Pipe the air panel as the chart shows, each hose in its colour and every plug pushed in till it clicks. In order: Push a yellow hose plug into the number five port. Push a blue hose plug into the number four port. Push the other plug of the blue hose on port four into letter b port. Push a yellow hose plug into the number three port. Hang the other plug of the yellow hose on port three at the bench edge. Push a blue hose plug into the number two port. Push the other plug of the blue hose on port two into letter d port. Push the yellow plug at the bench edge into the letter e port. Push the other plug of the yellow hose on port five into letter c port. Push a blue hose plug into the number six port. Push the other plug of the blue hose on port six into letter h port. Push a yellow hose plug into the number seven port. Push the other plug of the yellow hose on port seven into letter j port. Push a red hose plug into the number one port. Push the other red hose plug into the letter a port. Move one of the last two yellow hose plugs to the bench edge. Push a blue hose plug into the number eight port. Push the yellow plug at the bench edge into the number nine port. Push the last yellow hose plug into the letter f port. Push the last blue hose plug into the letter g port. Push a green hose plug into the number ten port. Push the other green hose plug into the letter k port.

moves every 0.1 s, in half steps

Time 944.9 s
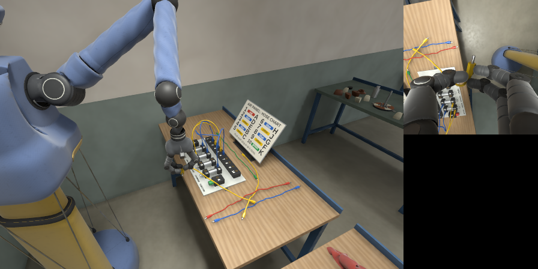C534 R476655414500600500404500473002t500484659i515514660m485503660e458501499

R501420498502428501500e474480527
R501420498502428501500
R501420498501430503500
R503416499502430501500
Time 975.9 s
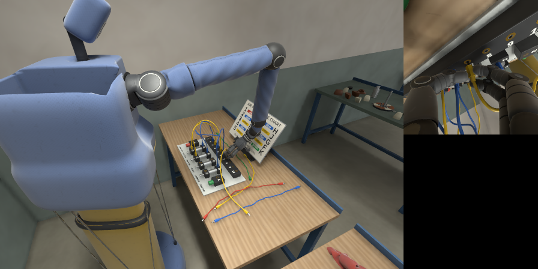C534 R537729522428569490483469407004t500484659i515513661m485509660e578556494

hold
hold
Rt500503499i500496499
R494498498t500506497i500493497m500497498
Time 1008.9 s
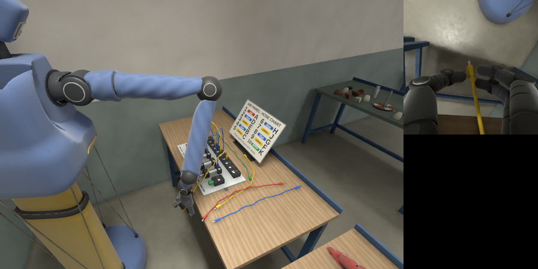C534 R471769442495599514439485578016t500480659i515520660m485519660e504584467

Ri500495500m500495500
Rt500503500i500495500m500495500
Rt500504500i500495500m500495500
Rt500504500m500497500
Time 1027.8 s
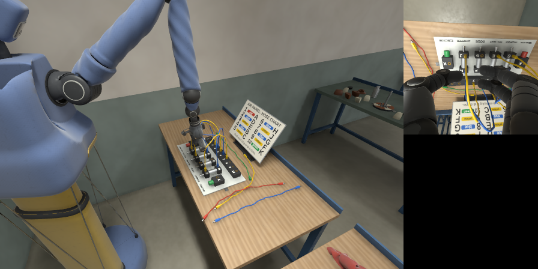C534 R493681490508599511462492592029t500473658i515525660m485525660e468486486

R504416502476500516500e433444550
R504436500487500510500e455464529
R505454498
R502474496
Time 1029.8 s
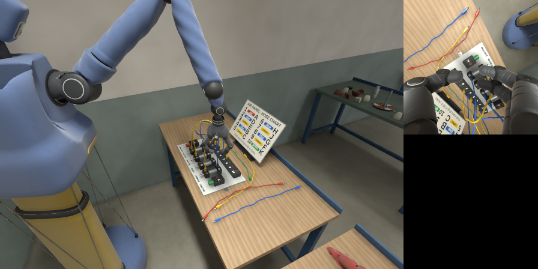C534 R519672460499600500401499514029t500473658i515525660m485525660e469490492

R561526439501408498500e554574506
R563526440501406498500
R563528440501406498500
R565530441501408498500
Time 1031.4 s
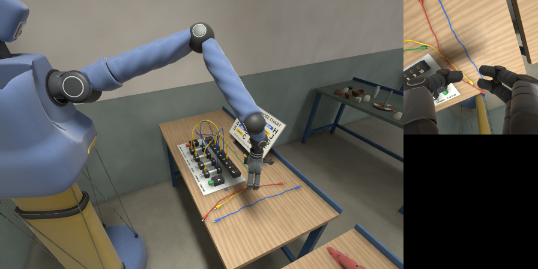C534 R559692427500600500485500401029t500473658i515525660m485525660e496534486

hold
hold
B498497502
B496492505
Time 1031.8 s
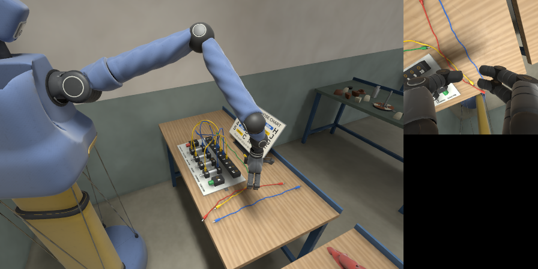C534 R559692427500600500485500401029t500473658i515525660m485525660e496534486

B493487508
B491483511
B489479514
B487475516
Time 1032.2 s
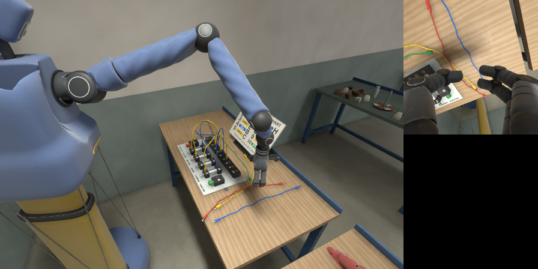C534 R568693433500600500488500401029t500473658i515525660m485525660e502534488

B485471517
R496496498 B484468519
B483465521
B481463523
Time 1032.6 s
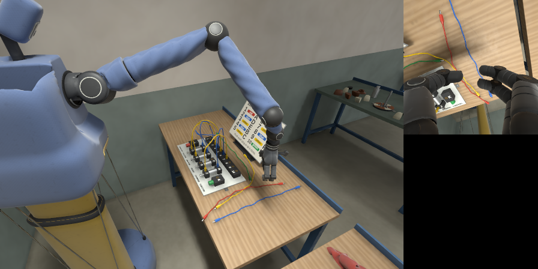C534 R582692441500600500494500400029t500473658i515525660m485525660e512534493

B481462524
B481461524
B480461523
B480462523
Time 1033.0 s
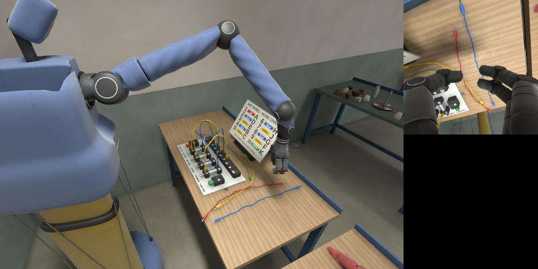C534 R598693453500600500501500400029t500473658i515525660m485525660e524534500

B482464523
B483466521
B484468519
B485471518
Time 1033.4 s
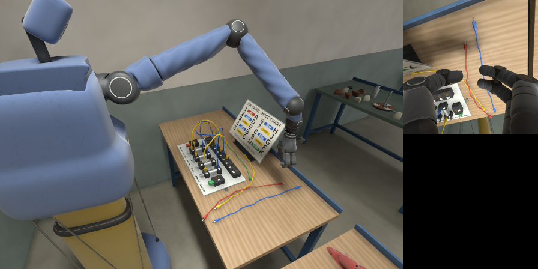C534 R611693465500600500507500400029t500473658i515525660m485525660e535534508

B487474516
B489478513
B491483511
B493488508
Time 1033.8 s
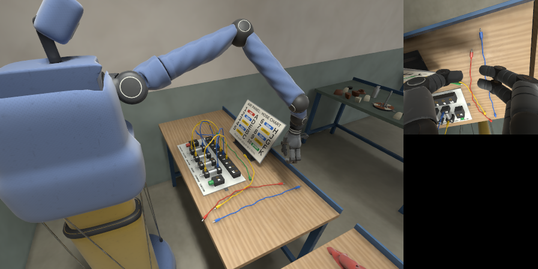C534 R618693471499600500510500401029t500473658i515525660m485525660e541534513

B496492505
hold
hold
hold
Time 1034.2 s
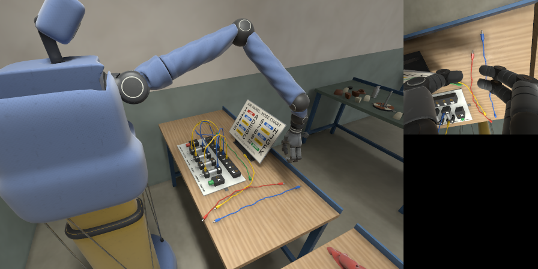C534 R620692473500600500511500401029t500473658i515525660m485525660e543534514

hold
hold
R492514497
R482532496
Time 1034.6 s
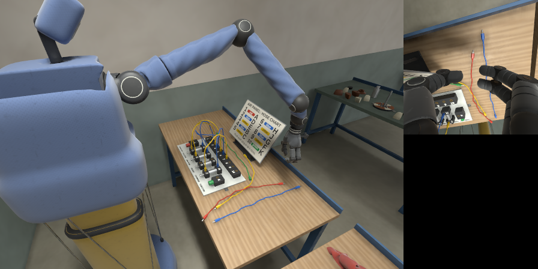C534 R619693473500600500511500401029t500473658i515525660m485525660e543534514

R471552495
R465566493
R455586490
R450598489
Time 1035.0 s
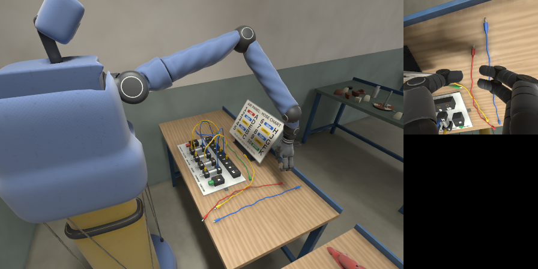C534 R611711472499600501511501401029t500473658i515525660m485525660e546541512

R453592491
R461576492
R471552492498500499500
R478534495
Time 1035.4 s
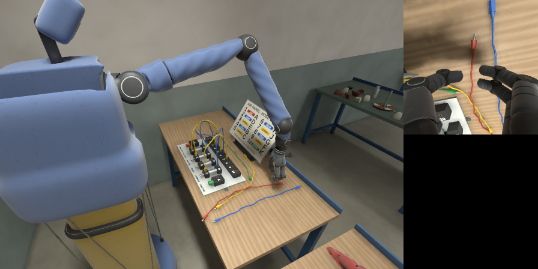C534 R604725471499600500511500401029t500473658i515525660m485525660e549550510

R488516498
hold
hold
R498496499
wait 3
R497496500
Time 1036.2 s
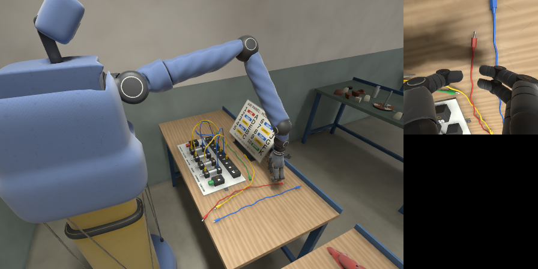C534 R603727470500600500511500401029t500473658i515525660m485525660e550551510

hold
R498496499
hold
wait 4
R514508498
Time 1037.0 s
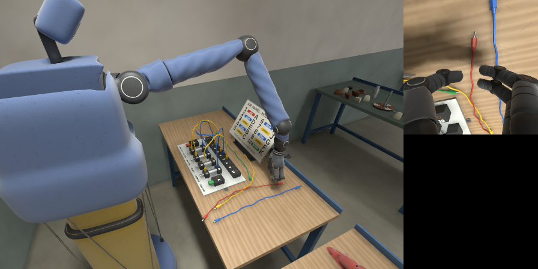C534 R604727470500600500511500401029t500473658i515525660m485525660e550551510

R531522499
R545538498
R550548499
R542560498501498498500
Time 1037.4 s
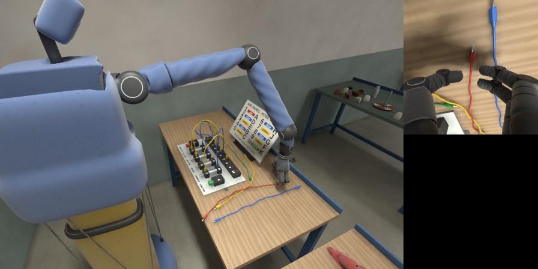C534 R612734470499600500511500401029t500473658i515525660m485525660e553560506

R530564498
R514554498
R506536499
R500518500
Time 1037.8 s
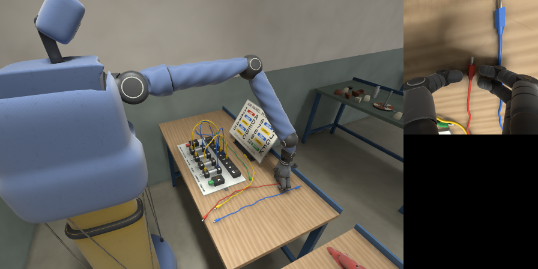C534 R617747470499600500512500401029t500473658i515525660m485525660e555571502

R496510499
R497504500
hold
hold
Rt500505500i500495500m500495500
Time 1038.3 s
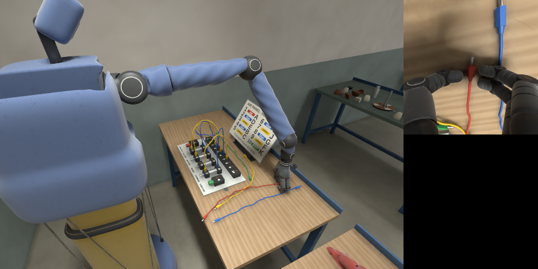C534 R617747470500600500512500401029t500473658i515525660m485525660e555572502

hold
hold
Rt500503501i500496501m500496501
R497500498i500496501m500496501
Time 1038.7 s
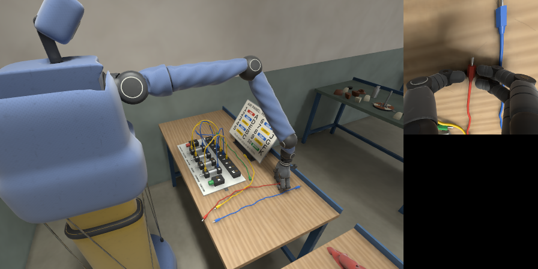C534 R617747471500600500512500401020t500478658i515520659m485520659e555572502

Rt500502501i500496501m500496501
Rt500503500i500495500m500495500
Rt500504500i500495500m500495500
Rt500504500i500495500m500495500
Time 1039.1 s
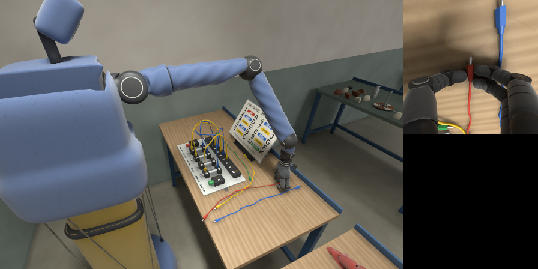C534 R617747470500600500512500401011t500481658i515515660m485514660e555572502

Rt500498500i500501500m500496500
Rt500498500i500501500m500495500
Rm500495500
Rm500495500
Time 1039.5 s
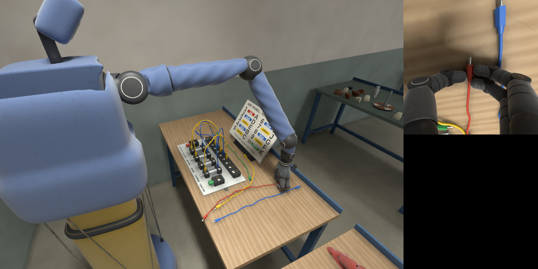C534 R617747470500600500512500401010t500480658i515515660m485510660e555572502

Rt500502500i500499500m500499500
Rt500505499i500497499m500499499
hold
Rm500498499
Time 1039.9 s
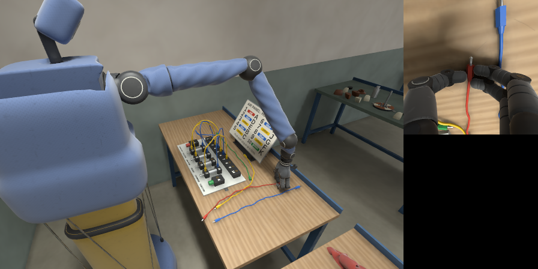C534 R617747470500600500512500401009t500481658i515515660m485510660e555572502

hold
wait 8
R497498498
R497494498
R498488499
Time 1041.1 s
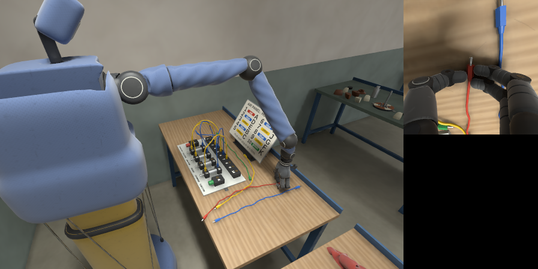C534 R617747470500600500512500401008t500482658i515515660m485510660e555572502

R497480500
R496478499
Rt500503499m500497499
Ri500497499
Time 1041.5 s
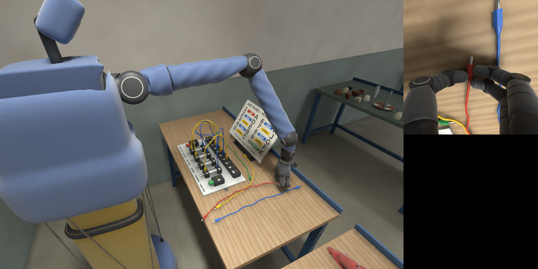C534 R616744470500600500512500401007t500483658i515514659m485510660e555569503

R500498500t500504498m500496498
Rt500505498i500496499m500495498
R498492499
R496476499t500506497i500495498m500494497
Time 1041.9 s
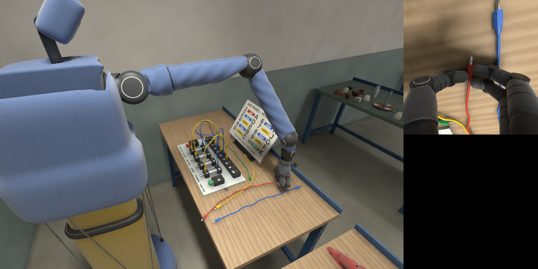C534 R617744470500600500512500401006t500483658i515513660m485510660e555569503

R494454501
R492430501500498500500t500507497i500494498m500493497
R489412501i500494497
R486392499500496500500t500508496m500492496
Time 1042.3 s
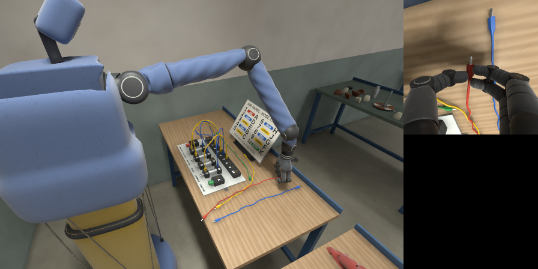C534 R615732470501600500513500401005t500484658i515513660m485510661e552559507

R485380496500494500500i500493497
R486372492499494502500
R485374493500494503500t500509495i500492496m500491495
R483374492500492503500
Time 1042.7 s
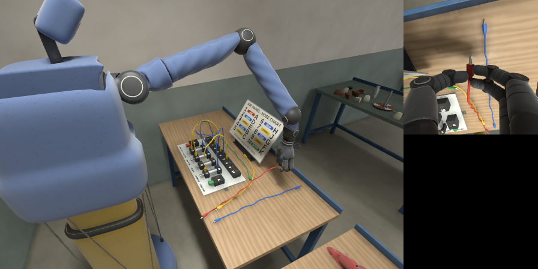C534 R613707470501600500517500401005t500484658i515512660m485510661e545541514

R485374490500492503500
R485372490500492503500
R484374488500492503500
R484374488500492503500
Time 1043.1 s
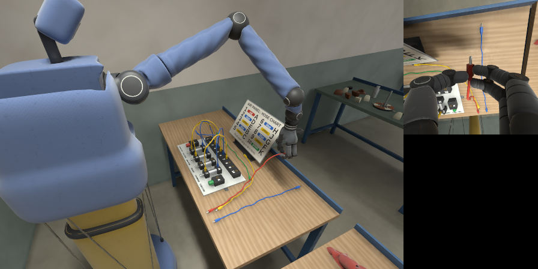C534 R610681468501600500523500403005t500484658i515512660m485510661e537526519

R483374486500492503500
R484374488499492502500
R486374486499492502500
R484374488500492503500e469452504
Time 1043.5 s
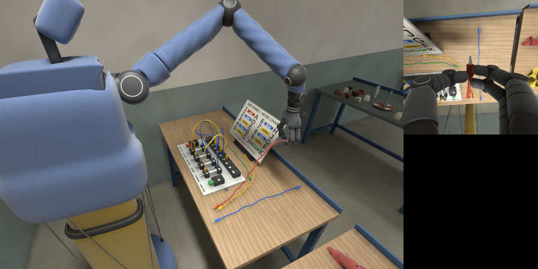C534 R607655466501600500528499404005t500484658i515512660m485510661e527512523

R483374486502492501500e470454499
R486374486502492501500e468452495
R486374486500492503500e469452491
R486374486500492503500e470452486
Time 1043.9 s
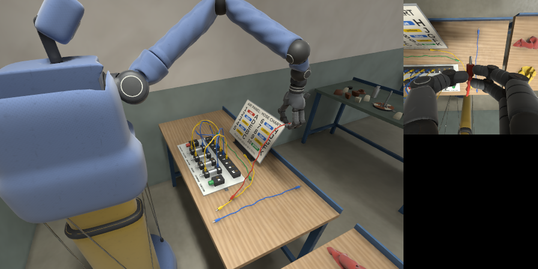C534 R604630464501600500534500406005t500484658i515512660m485510661e518500524

R486374486500494503500e470450484
R486374486500494503500e469450478
R487378487e471450475
R489394491500496503500e476458473
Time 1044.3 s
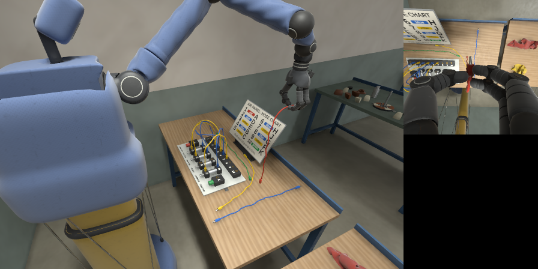C534 R601604462501600500538500407005t500484658i515512660m485509661e509488521

R491414493e483468476
R495438493
R497456495500498500500
hold
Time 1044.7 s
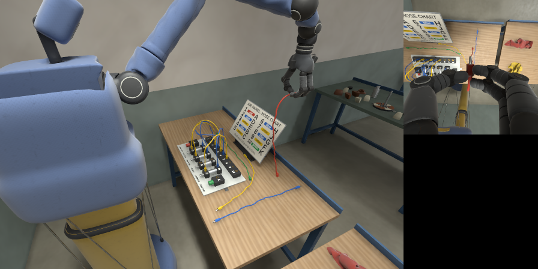C534 R600591461500600500539500408004t500484658i515512660m485509661e504482518

R497492498
hold
hold
hold
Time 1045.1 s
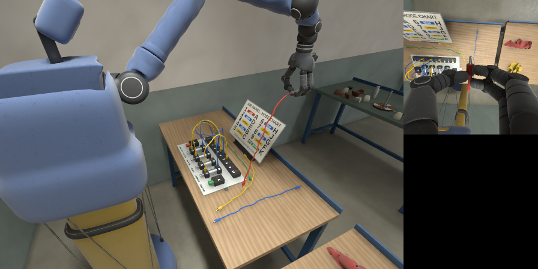C534 R600590461501600500540500408004t500484658i515512660m485509661e504481518

hold
hold
R495498496
hold
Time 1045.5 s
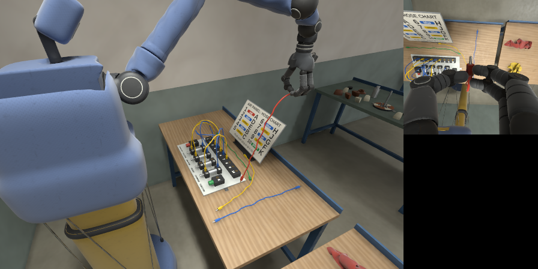C534 R600590461501600500540500408004t500484658i515512660m485509661e504481518

hold
hold
hold
hold
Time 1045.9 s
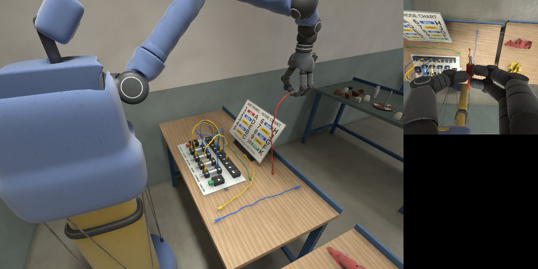C534 R599590461501600500540500408004t500484658i515512660m485509661e504481519

hold
hold
hold
hold
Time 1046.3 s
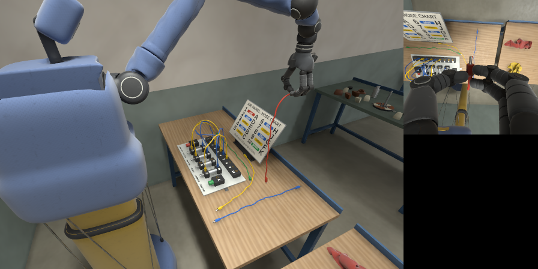C534 R599590461501600500540500408004t500484658i515512660m485509661e504481519

hold
hold
hold
hold
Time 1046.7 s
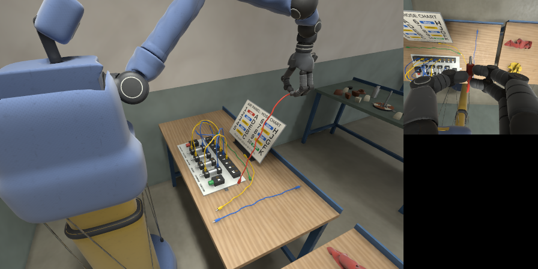C534 R599590461501600500540500408004t500484658i515512660m485509661e504481519

hold
hold
hold
hold
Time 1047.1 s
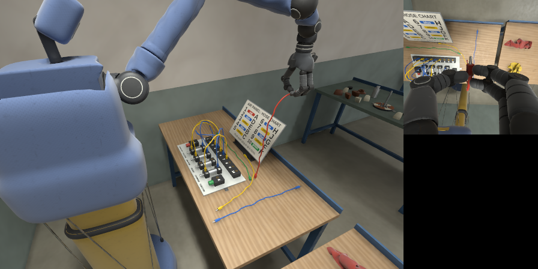C534 R599590461501600500540500408004t500484658i515512660m485509661e504481519

hold
hold
hold
hold
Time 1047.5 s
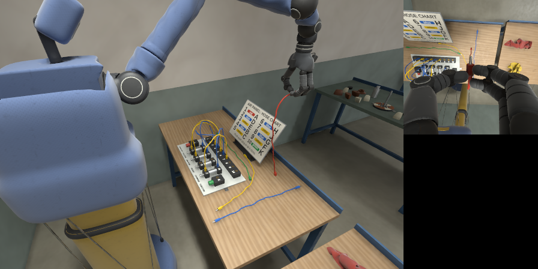C534 R599590461500600500540500408004t500484658i515512660m485509661e504481519

hold
hold
hold
hold
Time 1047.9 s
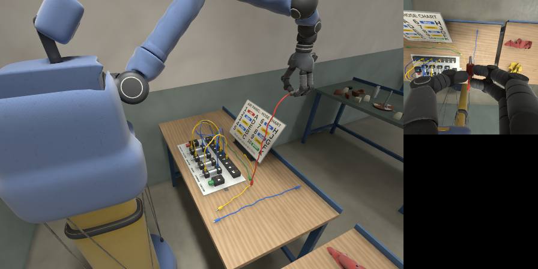C534 R599590461501600500540500408004t500484658i515512660m485509661e504481519

hold
hold
hold
hold
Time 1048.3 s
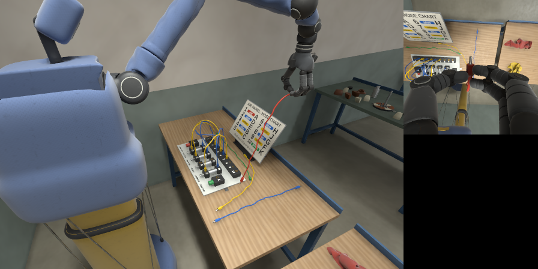C534 R599590461501600500540500408004t500484658i515512660m485509661e504481519

hold
hold
hold
hold
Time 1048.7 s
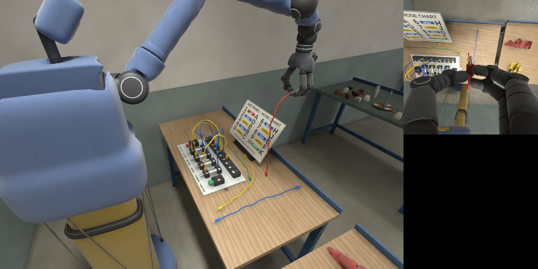C534 R599590461501600500539500408004t500484658i515512660m485509661e504481519

hold
hold
hold
hold
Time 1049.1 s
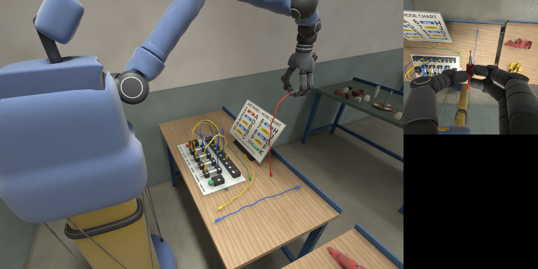C534 R599590461501600500540500408004t500484658i515512660m485509661e504481519

hold
hold
hold
hold
